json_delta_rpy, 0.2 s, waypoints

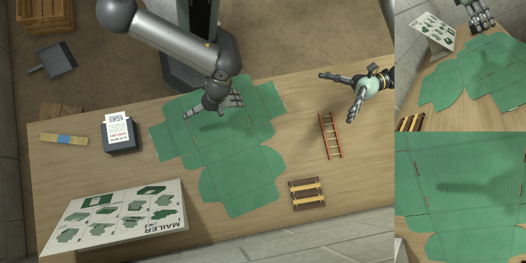R 580 -80 1010, 0 0 -100, -14 99 0, 126, tips 0 -102 125, 23 101 129, 0 101 129, -23 101 129. L 629 307 1081, 7 -99 -11, -87 0 -50, 126, tips 0 102 125, 23 -102 129, 0 -102 129, -23 -102 129. Base. Camera 846 -193 2009, -19 4 -98, 19 98 0

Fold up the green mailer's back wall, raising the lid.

{"right": {"position": {"x": 3.3, "y": -33.9, "z": -10.7}, "rotation": {"roll": -1.0, "pitch": -0.3, "yaw": 2.8}, "thumb": {"thumb_x": 0.0, "thumb_y": 0.1, "thumb_z": -0.1}, "index": {"index_x": 0.0, "index_y": 0.6, "index_z": -0.6}, "middle": {"middle_x": 0.0, "middle_y": 0.6, "middle_z": -0.6}, "ring": {"ring_x": 0.0, "ring_y": 0.6, "ring_z": -0.6}}, "left": {"position": {"x": -0.3, "y": 1.0, "z": 0.4}, "rotation": {"roll": -0.1, "pitch": 0.0, "yaw": 0.0}, "thumb": {"thumb_x": 0.0, "thumb_y": 0.3, "thumb_z": -0.3}, "index": {"index_x": 0.0, "index_y": 0.6, "index_z": 0.3}, "middle": {"middle_x": 0.0, "middle_y": 0.6, "middle_z": 0.3}, "ring": {"ring_x": 0.0, "ring_y": 0.6, "ring_z": 0.3}}, "base": {"forward": 0.0, "left": 0.1, "turn_left": 0.0}}
